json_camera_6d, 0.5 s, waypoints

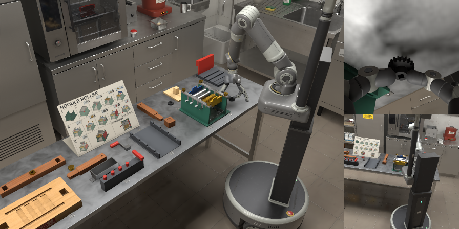R 404 -109 2223, 5 93 36, 100 -4 -2, 13, tips 0 -20 157, 30 106 172, 0 16 160, -30 95 176. Base. Camera 2115, 1 -81 -59
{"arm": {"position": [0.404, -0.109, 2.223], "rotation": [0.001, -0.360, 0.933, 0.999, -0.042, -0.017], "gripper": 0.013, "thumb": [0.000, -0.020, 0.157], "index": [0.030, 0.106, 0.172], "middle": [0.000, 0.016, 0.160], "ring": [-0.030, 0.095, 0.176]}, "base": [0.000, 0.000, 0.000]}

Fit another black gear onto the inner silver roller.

{"arm": {"position": [0.388, -0.121, 2.219], "rotation": [0.338, -0.159, 0.928, 0.925, 0.235, -0.297], "gripper": 0.000, "thumb": [0.000, -0.012, 0.152], "index": [0.030, 0.108, 0.171], "middle": [0.000, 0.002, 0.153], "ring": [-0.030, 0.095, 0.177]}, "base": [0.000, 0.000, 0.000]}
